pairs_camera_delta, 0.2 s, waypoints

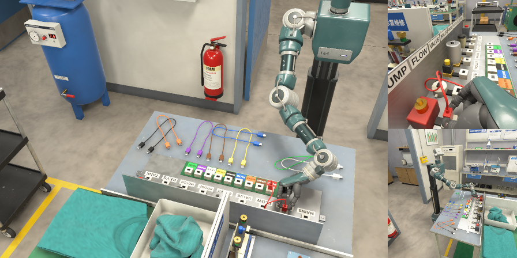R 337 283 1348, -18 98 10, -94 -20 29, 5, tips 16 33 124, 16 61 125, 7 45 62, -10 43 56, -22 42 51. Base. Camera 2003, -5 -73 -68

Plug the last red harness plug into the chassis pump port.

position x=+1 y=+6 z=+6 rotation rx=+0.2 ry=+0.1 rz=-0.1 grip=-5 thumb thumb_x=+4 thumb_y=+35 thumb_z=-17 index index_x=+7 index_y=-35 index_z=-19 middle middle_x=+0 middle_y=+0 middle_z=+1 ring ring_x=+0 ring_y=+0 ring_z=+1 little little_x=+0 little_y=+0 little_z=+0 | base forward=+0 left=+0 turn_left=+0.0
